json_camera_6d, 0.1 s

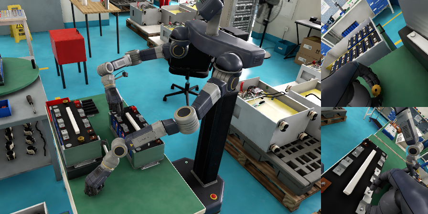R -230 27 1393, -4 83 55, 50 50 -71, 29, tips 15 24 125, 23 68 125, 6 69 125, -10 40 66, -22 39 60. L -283 364 1129, -5 83 55, 82 -28 50, 22, tips 15 -27 124, 24 -65 125, 6 -65 125, -10 -41 66, -21 -39 59. Base. Camera 962, 6 -83 -55
{"right": {"position": [-0.230, 0.027, 1.393], "rotation": [0.867, -0.244, 0.434, 0.496, 0.497, -0.712], "gripper": 0.029, "thumb": [0.015, 0.024, 0.125], "index": [0.023, 0.068, 0.125], "middle": [0.006, 0.069, 0.125], "ring": [-0.010, 0.040, 0.066], "little": [-0.022, 0.039, 0.060]}, "left": {"position": [-0.283, 0.364, 1.129], "rotation": [-0.575, -0.478, 0.664, 0.816, -0.282, 0.504], "gripper": 0.022, "thumb": [0.015, -0.027, 0.124], "index": [0.024, -0.065, 0.125], "middle": [0.006, -0.065, 0.125], "ring": [-0.010, -0.041, 0.066], "little": [-0.021, -0.039, 0.059]}, "base": [0.000, 0.000, 0.000]}

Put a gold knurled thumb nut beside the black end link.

{"right": {"position": [-0.230, 0.027, 1.393], "rotation": [0.867, -0.244, 0.434, 0.496, 0.498, -0.711], "gripper": 0.029, "thumb": [0.015, 0.024, 0.125], "index": [0.023, 0.068, 0.125], "middle": [0.007, 0.069, 0.125], "ring": [-0.010, 0.040, 0.066], "little": [-0.021, 0.039, 0.060]}, "left": {"position": [-0.282, 0.362, 1.128], "rotation": [-0.575, -0.478, 0.664, 0.816, -0.281, 0.504], "gripper": 0.006, "thumb": [0.017, -0.045, 0.120], "index": [0.023, -0.060, 0.124], "middle": [0.006, -0.057, 0.123], "ring": [-0.010, -0.041, 0.063], "little": [-0.021, -0.040, 0.057]}, "base": [0.000, 0.000, 0.000]}
